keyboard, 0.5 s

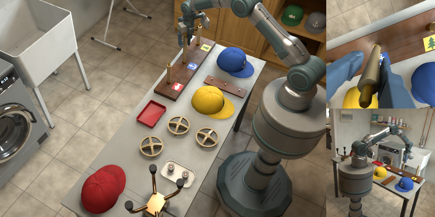R 140 1231 1432, 1 100 -1, 92 0 39, 34. Base. Camera 1422, 0 80 61, 100 0 0

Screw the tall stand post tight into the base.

> a2 s3 e10 x34
